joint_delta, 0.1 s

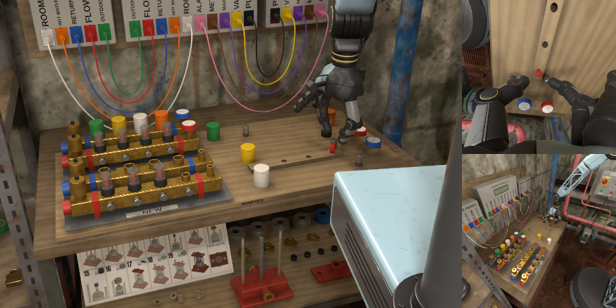R joints -10 48 -9 100 15 30 -30, 754 50 87, 5 2 -100, 92 38 5, 37, tips 0 -31 176, 30 124 157, 0 29 178, -30 124 157. Torso joints 589. Camera -328 396 630, 88 -7 -48, -9 -100 -2

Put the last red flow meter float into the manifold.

R501508503497499495497495t500504500i500499501m500496500r500500500
